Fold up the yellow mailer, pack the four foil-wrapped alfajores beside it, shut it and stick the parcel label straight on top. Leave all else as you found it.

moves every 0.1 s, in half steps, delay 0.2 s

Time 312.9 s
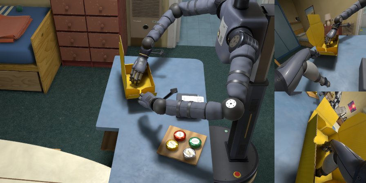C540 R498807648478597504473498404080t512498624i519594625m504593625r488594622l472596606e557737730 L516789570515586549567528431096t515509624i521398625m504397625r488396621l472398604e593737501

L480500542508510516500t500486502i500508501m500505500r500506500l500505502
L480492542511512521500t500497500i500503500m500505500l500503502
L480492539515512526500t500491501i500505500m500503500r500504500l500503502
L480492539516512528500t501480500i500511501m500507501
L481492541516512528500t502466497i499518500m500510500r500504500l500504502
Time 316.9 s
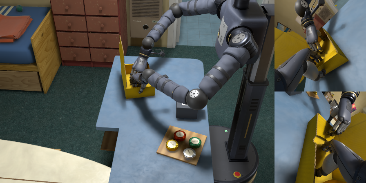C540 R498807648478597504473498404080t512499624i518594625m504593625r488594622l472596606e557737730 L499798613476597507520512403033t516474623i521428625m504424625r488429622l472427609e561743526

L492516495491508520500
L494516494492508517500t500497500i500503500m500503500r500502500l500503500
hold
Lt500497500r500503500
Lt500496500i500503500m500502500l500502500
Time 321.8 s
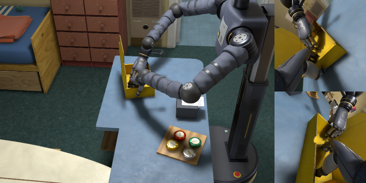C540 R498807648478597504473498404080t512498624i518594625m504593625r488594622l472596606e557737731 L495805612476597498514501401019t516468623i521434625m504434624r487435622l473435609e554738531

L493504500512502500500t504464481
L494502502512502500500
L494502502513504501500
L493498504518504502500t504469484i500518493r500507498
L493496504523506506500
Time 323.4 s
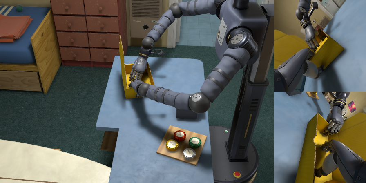C540 R498807648478598504473498404080t512498624i519593625m504593625r488594622l472596606e557737731 L495805610469592524505527404003t516460621i521442624m505441624r488441621l472438609e565747525

L502498513486494530500t500482493i500508497r500507497
L502500513486494530500t500483493
L500506512490494528500t500483493i499507498m500504498
L502514511492496524500i499506498m500503498l500502499
L505522511495496522500i499505498
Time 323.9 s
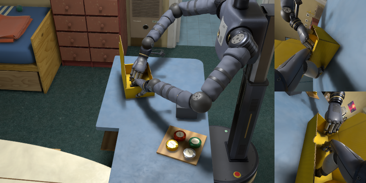C540 R498807648478598504473498404080t512498624i519593625m504593625r488594622l472596606e557737731 L495805610445583507505512401004t516461622i521442624m504441624r487442622l473439609e566745522

L507530510494498520500i500505498l500501500
L505532508494500516500t502481492i500509496m500502499r501503499
hold
Li499508497
L504532507r500503499
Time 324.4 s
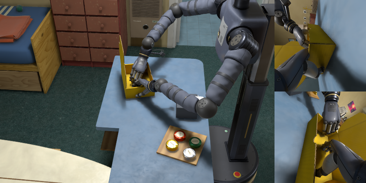C540 R498807648478597504473498404080t512498624i518593625m504593625r488594622l472596606e557737730 L496805610432574501508508401005t516463622i521443624m504442623r487443621l473441609e573754523

Lt502482493i499507497m500501499
L504528507498502508500t501492498i500503499m500501500r500501500
L502522506499502506500t500501500i501500500m500499500r500499500
L501516504499502503500t500502500i501498500m500498500r500498500l500498500
L498510501498502501500t501502500i501497500m500496500r500497500l500496500
L496504501500502500500t501502500i500495500m500495500r500495500l500495500
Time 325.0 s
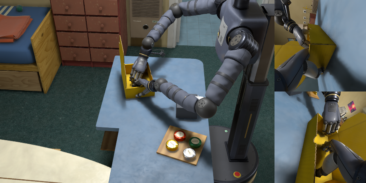C540 R498807648478597504473498404080t512498624i518594625m504593625r488594622l472596606e557737730 L496805611434575501508508401007t515465623i521443624m504442623r488442622l473441609e573754523

Rt503505501m500498500r500494500l500495503 L494498499501500497500t501503500i500497500m500498500r500494500l500494500
R500506507t504518501i502495501m500494500 L493480500498498487500t501513501i500488501m500490501r500487500l500489500
R497470507t504535498i502485502m500490500 L491458501497498473500t500521501i500480502m500482502r500481500l499483501
R491432501t505548491i501474501m500487499 L494444502499496465500t500526501i500473501m500478502r500475500l500476499
R491410501t504542486i500474497m500484497r500494500l500494501 L498440501498496463500m500481501
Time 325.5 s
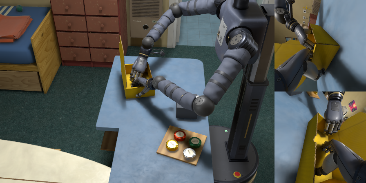C540 R499806649480598505473500404069t514508625i520593626m504590625r488589622l472591608e557736731 L496802611441581500509507401025t516473623i522434624m504433624r488431622l473430609e570751523

R498412501500502500500t499488502i501499499m500499500r500491500l500489501e494458513 L504442499498496463500m500488500
R497440502499504498500t498481507i501497500m500496501e494464509 L502458499499496472500l500497499
R497478502t498480508i501501501m500495502r500488500l500489500e498484504 L500484500t499502500
Rt501513496i500487497m500494499r500488500l500490499 Ll500499500
Rt500499500i500498500m500498500r500498500l500500499
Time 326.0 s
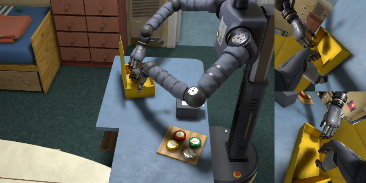C540 R497787649480598505471499404032t515528624i521572626m504578625r488580622l472580610e556727734 L496789611467594497514502401071t516496624i522410625m504410625r487409622l473408608e560738524

Rt500499500i500499500m500499500r500495500l500496500
R501496502t499490502i500504501m500496501 L502498499
R500484507499506498500m500495500 L505490492500496493500
R499468513499512498500 L510480482502490484500
R501460516499514498500 L512476478503486479500
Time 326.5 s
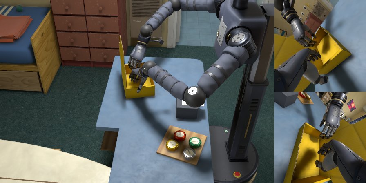C540 R497787649481598505471499404026t515528624i521568625m504571625r488570622l472571609e556726734 L497789610468595497514502401072t515497624i522410625m504410625r487409622l472408608e560738524

R500458519496516498500 L514476474503486479500
R501458523495520496500 L517482460503480479500
R498458530497526495500 L521490444506472480500
R497458533496528493500 L523496433506470480500
R499458534496530493500 L525498429507470481500
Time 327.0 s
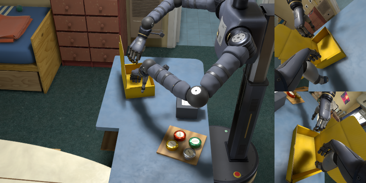C540 R497776655484599505455497411027t515526624i521568625m504568625r488569622l472571609e559722739 L501784602487599497530501405072t515497624i522410625m504410625r487409622l472408608e562734520

R499458534496530493500 L531504423506468487500
R499458534496530493500 L535508415503466493500
R499458534496530493500e515476519 L541512409501468497500
R499456532496528493500e514476517 L545516404501468497500
R499458534496528493500e512476514 L545516401500466500500
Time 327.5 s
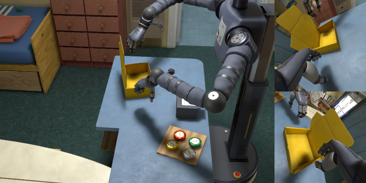C540 R496764664492600504432497427027t515526624i521568625m504568625r488569622l472571609e563717745 L510784581499600500557500418072t515497624i522410625m504410625r487409622l472408608e577730506

R496458534496530493500 L543516401500466500500
R490458533497530495500 L544516402499468498500
R481460526495530496500 L544516402499468498500
R465464520496530498500 L544518402500468500500
R449466514498528501500 L544518402500468500500
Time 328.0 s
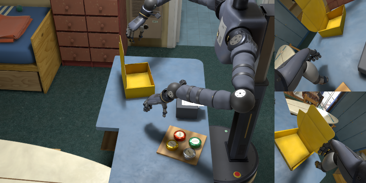C540 R495752673498600501414499449027t515526624i521568625m504568625r488569622l472571609e566711748 L522789554500600500580500440072t515497624i522410625m504410625r487409622l472408608e600718494

R433466508499528506500 L543518401500468500500
R427468505497530507500 L543516401500466500500
R424466504497530507500 L544516402499466498500
R428468506500528507500 L541516406499468498500
R454480503501518504500 L527510439500480500500
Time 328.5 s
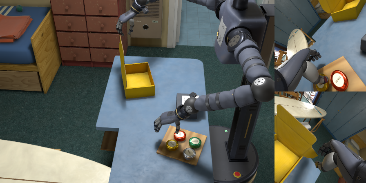C540 R478743676495600498403495475027t515526624i521568625m504568625r488569622l472571609e560708743 L534793527499600500595501468072t515497624i522410625m504410625r487409622l472408608e617702491

R484494501 L510504479
R498500501 L502500499
hold
hold
hold
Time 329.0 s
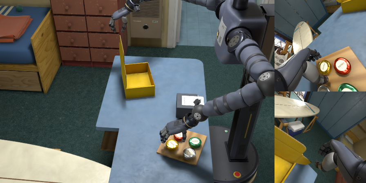C540 R470739677493600499401493486027t515526624i521568625m504568625r488569622l472571609e555706737 L539795516500600500598500479072t515497624i522410625m504410625r487409622l472408608e622696492

hold
hold
R502500499 L503496501
hold
hold
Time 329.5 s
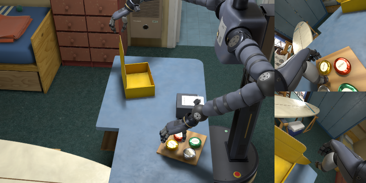C540 R470739676493600499401493486027t515526624i521568625m504568625r488569622l472571609e555706737 L539795516500600500598500479072t515497624i522410625m504410625r487409622l472408608e622696492

hold
L493520500
L487538499
L489542498
L496538498
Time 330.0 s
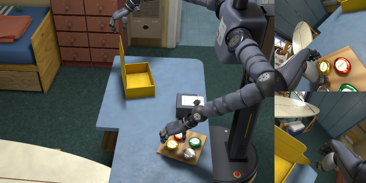C540 R471739676493600499401493485027t515526624i521568625m504568625r488569622l472571609e555706737 L538797516500600500598500479072t515497624i522410625m504410625r487409622l472408608e621697492

L500522500
hold
hold
Lt500495500i499506500m500504500r500504500l500504501
Lt500494500m500505500
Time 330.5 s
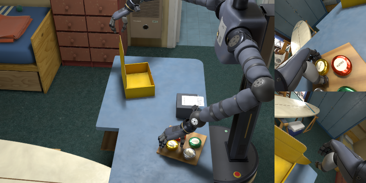C540 R471739676493600499401493485027t515526624i521568625m504568625r488569622l472571609e555706737 L538804516500600500598500479072t515497624i522410625m504410625r487409622l472408608e617702491

Lt500494500i500506500m500505500r500505500l500506501
L500500500t500495500i500506500m500505500r500505500l500505500
Lt500495500i500505500m500505500r500505500l500505500
Lt500495500i500505500m500505500r500505500l500504500
Lt500501500i500501500m500505500r500505500l500505500
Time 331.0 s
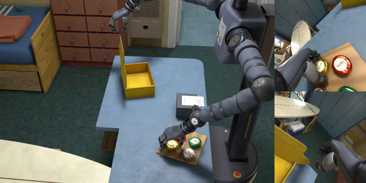C540 R470739676493600499401493485027t515526624i521568625m504568625r488569622l472571609e555706737 L537804516500600500598500479058t515490624i521418625m504416625r488415622l473416609e618702491

Lt500501500m500505500r500505500
Lt500496500i500502500m499500500r500505500l500504500
Lt501490500i500504500m500499500r500504500
Lt501485499i500506500m500500499
Lt501488499m500503499
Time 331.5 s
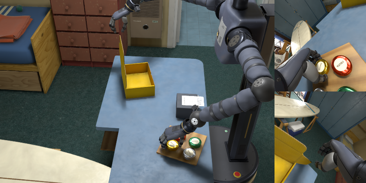C540 R470739676493600499401493485027t515526624i521568625m504568625r488569622l472571609e555706737 L537804516500600500598500479054t515490624i521420625m504420625r488423622l473422609e618702491

L500496500t500489499i500508499m500505499r500502500l500501500
L500472500
L500452500l500501500
L501464502t500489499
L501486502
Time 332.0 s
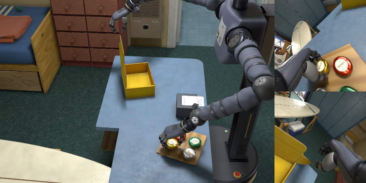C540 R470739676493600499401493485027t515526624i521568625m504568625r488569622l472571609e555706737 L537800516500600500598500479051t515486624i521421625m504420625r488426622l473423609e618701491

L500498500
hold
hold
hold
hold
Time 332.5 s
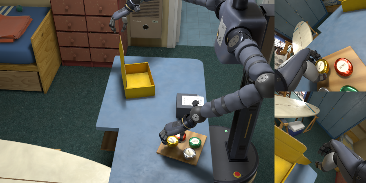C540 R470739676493600499401493485027t515526624i521568625m504568625r488569622l472571609e555706737 L537797516500600500598500479051t514486624i521421625m504420625r488426622l473424609e620698492

hold
hold
L490480525500506500500
L479464552500514500500
L468468576500520500500
L459480591500524500500
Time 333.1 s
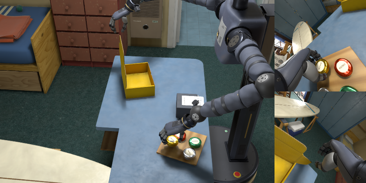C540 R470739676493600499401493485027t515526624i521568625m504568625r488569622l472571609e555706737 L537795518500600500597500477051t514486624i521421625m504420625r488426622l473424609e620698492

L456486598500526500500
L456488598500526500500
L458488597500524500500e434556509
L458486597500526500500e432556516
L455484596501526502500e424552523
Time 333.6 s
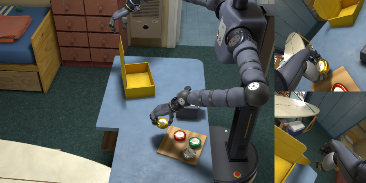C540 R470739676493600499401493486027t515526624i521568625m504568625r488569622l472571609e555706737 L526789542500600500590500457051t514486624i521421625m504420625r488426622l473424609e610710492

R501502502500502500500 L459490598502526499500
L456486598501526502500
L458488597501524502500
L458486597500524500500
L459486598500526500500
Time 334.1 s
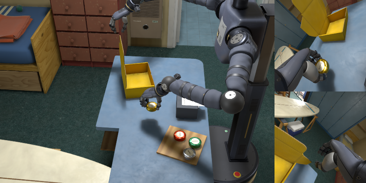C540 R471739676493600499401493486027t515526624i521568625m504568625r488569622l472571609e555706737 L514786568500600500577500436051t514486624i521421625m504420625r488426622l473424609e589724498

L462490599501526502500
L467494600501526502500
L474496603500524500500t502489499i499507500m501504500
R500498500 L479498604500524500500
L479498604501524502500e438508576
